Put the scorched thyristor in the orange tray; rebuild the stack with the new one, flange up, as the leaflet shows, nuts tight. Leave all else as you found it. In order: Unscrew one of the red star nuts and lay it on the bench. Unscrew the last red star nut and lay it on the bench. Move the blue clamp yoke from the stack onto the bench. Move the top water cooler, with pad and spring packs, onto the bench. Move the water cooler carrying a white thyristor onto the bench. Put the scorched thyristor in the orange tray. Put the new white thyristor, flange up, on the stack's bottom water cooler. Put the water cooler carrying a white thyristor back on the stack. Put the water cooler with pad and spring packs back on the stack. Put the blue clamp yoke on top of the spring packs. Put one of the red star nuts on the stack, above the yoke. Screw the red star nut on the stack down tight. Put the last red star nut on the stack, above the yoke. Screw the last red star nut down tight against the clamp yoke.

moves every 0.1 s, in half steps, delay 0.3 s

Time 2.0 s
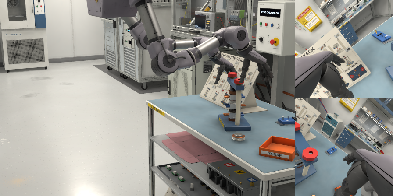C515 R613601699500600500593500538096t515488623i526605624m505606625r484606622l460602603e517577665 L603626803500600500408500462096t515512623i526395624m505394625r484394622l460398603e499569791

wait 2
Lr501511501l500502501
Lr504542494l505524507
Lr505563467l511553495
Lr503550447l512560467
Lr501522457l507538454
Lr500504479l501510466
Lr500501493l499498485
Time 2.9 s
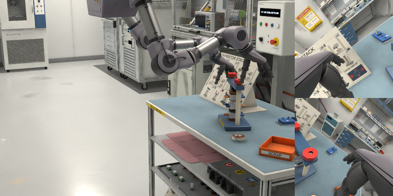C515 R613601699500600500593500538096t515488623i526605624m505606625r484606622l460602603e517577665 L603626803500600500408500462096t515512623i526395624m505394625r489450603l469440606e499569791

Lr500500495l500499494
R500494500 L493500503500498500500t500497501i500503501m500504500l500500496
R500484500 L483498510500494500500t500493501i499507501m500507500
R500468500 L466498521500488500500t500490501i499510501m500510500
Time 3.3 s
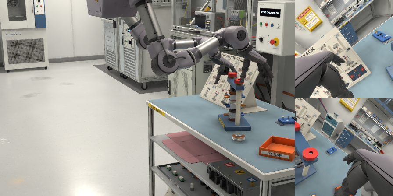C515 R613601699500600500593500538096t515488623i526605624m505606625r484606622l460602603e517577665 L603626803500600500408500462096t515512623i526395624m505394625r489461569l473462563e499569791

R500454500 L449496533500480500500t500489500i499510500m500511500
R500454500 L432494543500474500500t500490500i499510500m500511500
R500466500 L422492550500472500500t500490500i499510500m500511500
R500480500 L415492554501470502500i499510500m500511500
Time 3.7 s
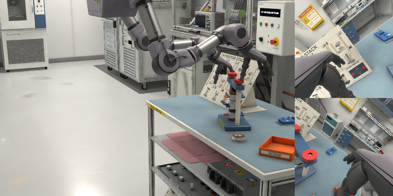C515 R613596699500600500593500538096t515488623i526605624m505606625r484606622l460602603e520576664 L598625806500600500410500456085t515503624i525404626m505402625r489460566l473462559e492573790

L415492554501468502500t500494500i500503500m500505500
L415492554501468502500t500495500i500504500m500504500
L413492555501468502500t500499500i500500499m500501500
L417492553500470500500t500491499i500506499m500506499r500500499l500500499
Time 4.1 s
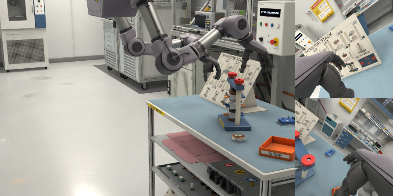C515 R613590699500600500593500538096t515488623i526605624m505606625r484606622l460602603e522575663 L581623817500600500422500438061t515493624i524416626m505416625r489460566l473462559e478579790

L427492546500472500500t500499500i500501500m500501500r500499500l500501500
L444494536501480502500t500494500i500503500m500502500
R500500500 L463496524501486502500t500502500i500498500m500498500r500500501l500500501
L480498514501492502500i500499500
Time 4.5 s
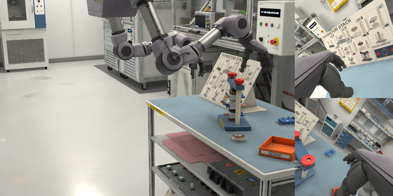C515 R613590699500600500593500538096t515488623i526605624m505606625r484606622l460602603e522575663 L563622828501600500438500422051t515486624i524420625m505421625r489460566l473462559e465583795

L494500505m500498500
hold
L500500500
hold
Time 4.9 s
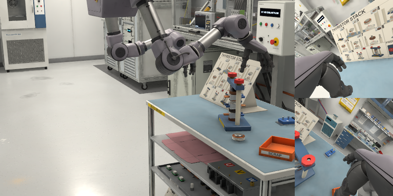C515 R613590699500600500593500538096t515488623i526605624m505606625r484606622l460602603e522575663 L556621833500600500445500416053t515487624i524419625m505419625r489460566l473462560e461583797

L501500502
L503498507501498497500
L510492515506494493500
L516486525512490488500
L523480535516488483500
L529472546521486479500
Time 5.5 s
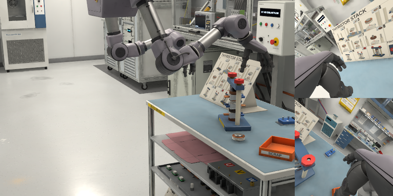C515 R613590699500600500593500538096t515488623i526605624m505606625r484606622l460602603e522575663 L556621833500600501446501416054t515487624i524419625m505419625r489460566l473462560e461583797

L533462551525486473500
L536454554529486468500
L541442558533486462500
L544428559536488459500
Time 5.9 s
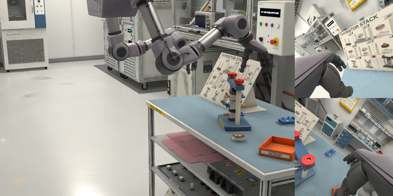C515 R613590699500600500593500538096t515488623i526605624m505606625r484606622l460602603e522575663 L561616841512599513454517413054t515487624i524419625m505419625r489460566l473462560e463583798

L545416554538494455500
L550404545541500452500
L551396533543508451500
L553390519543516451500
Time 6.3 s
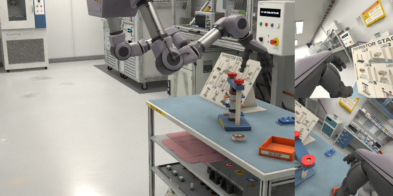C515 R613590699500600500593500538096t515488623i526605624m505606625r484606622l460602603e522575663 L572601856537584539474550418054t515487624i524419625m505418625r489460566l473462560e467582797

L554390501541526456500
L555396481539534461500
L555406463537542467500
L557422447534550477500
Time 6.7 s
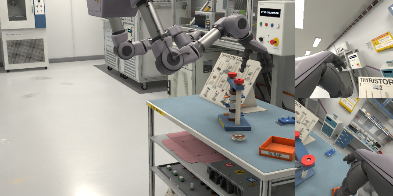C515 R613590699500600500593500538096t515488623i526605624m505606625r484606622l460602603e522575663 L583581863562556555489576436054t515487624i524419625m505418625r489460566l473462560e470581797

L555440438529554491500
L551464434523556502500e528492498
L544488435516554515500e529490491
L538512435509550529500
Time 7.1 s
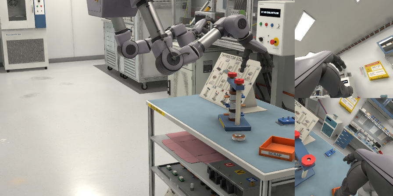C515 R613590699500600500593500538096t515488623i526605624m505606625r484606622l460602603e522575663 L595560855586525544493592460054t515487624i524419625m505418625r489460566l473462560e475580797

L529530449505542538500
L519548465498532547500
L508556479493522556500
L493562494489510561500
